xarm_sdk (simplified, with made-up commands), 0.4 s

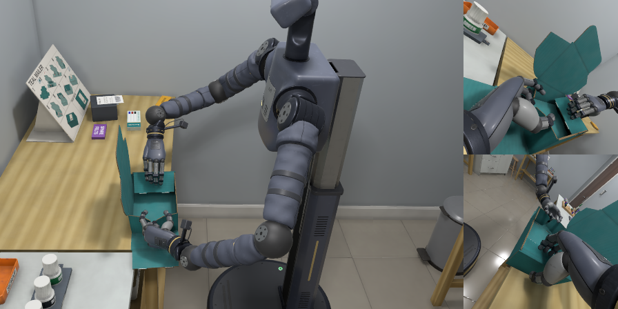R 459 -75 867, 0 16 -99, -1 99 16, 53, tips 15 13 125, 21 81 126, 4 82 125, -12 80 122, -27 83 111. L 463 143 870, 5 -99 -9, -100 -5 0, 31, tips 25 -15 123, 27 -78 125, 5 -44 75, -10 -40 66, -21 -39 60. Base. Camera 396 1326 1880, -11 -83 -54, -99 9 7
right.set_servo_cartesian([458.6, -74.6, 867.0, 170.7, 0.2, -179.2])
right.set_gripper_position(472)
right.move_thumb(15.0, 13.2, 124.6)
right.move_index(20.8, 80.7, 125.7)
right.move_middle(3.9, 82.4, 125.4)
right.move_ring(-12.5, 80.2, 122.0)
right.move_little(-26.9, 82.6, 110.9)
left.set_servo_cartesian([462.7, 142.5, 870.3, -178.9, -84.6, -88.3])
left.set_gripper_position(272)
left.move_thumb(24.5, -15.1, 122.5)
left.move_index(26.7, -77.9, 124.9)
left.move_middle(5.3, -43.7, 75.0)
left.move_ring(-9.7, -40.2, 66.1)
left.move_little(-21.0, -39.0, 59.6)
base.move(0.0, 0.0, 0.0)

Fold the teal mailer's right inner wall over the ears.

right.set_servo_cartesian([461.0, -69.6, 841.5, 176.3, 0.2, -178.7])
right.set_gripper_position(430)
right.move_thumb(15.0, 18.6, 124.6)
right.move_index(20.8, 81.6, 125.8)
right.move_middle(3.9, 82.9, 124.6)
right.move_ring(-12.5, 76.7, 122.0)
right.move_little(-27.9, 85.4, 109.0)
left.set_servo_cartesian([461.7, 144.3, 853.9, -174.6, -83.5, -92.6])
left.move_thumb(-2.0, -15.3, 120.0)
left.move_index(25.8, -78.2, 124.9)
left.move_middle(5.3, -43.8, 75.1)
left.move_ring(-9.8, -40.3, 65.7)
left.move_little(-21.2, -39.4, 59.1)
